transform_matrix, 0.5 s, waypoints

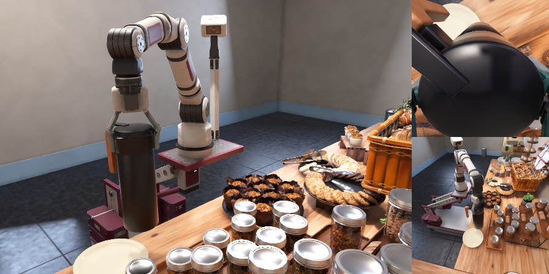R 636 -494 346, 1 1 -100, 46 89 1, 93. Camera 1335 -893 608, -70 65 -30, 68 73 -1
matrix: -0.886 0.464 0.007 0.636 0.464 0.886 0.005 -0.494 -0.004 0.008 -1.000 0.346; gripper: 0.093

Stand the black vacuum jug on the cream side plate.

matrix: -0.885 0.465 0.005 0.608 0.465 0.885 0.001 -0.562 -0.003 0.003 -1.000 0.283; gripper: 0.074
